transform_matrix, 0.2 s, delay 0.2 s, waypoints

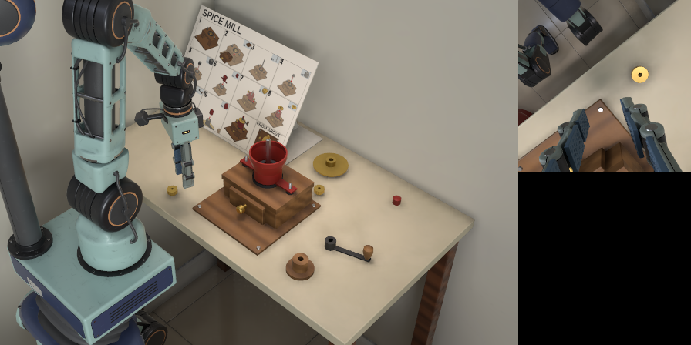R 309 107 114, 0 -1 -100, 38 92 -1, 42. Base. Camera -498 -915 1240, 54 52 -66, 70 -72 0
matrix: -0.924 0.383 -0.001 0.309 0.383 0.924 -0.012 0.107 -0.003 -0.012 -1.000 0.114; gripper: 0.042
base: 0.000 0.000 0.000

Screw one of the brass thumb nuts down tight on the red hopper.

matrix: -0.891 0.454 -0.002 0.314 0.454 0.891 0.000 0.150 0.002 -0.001 -1.000 0.091
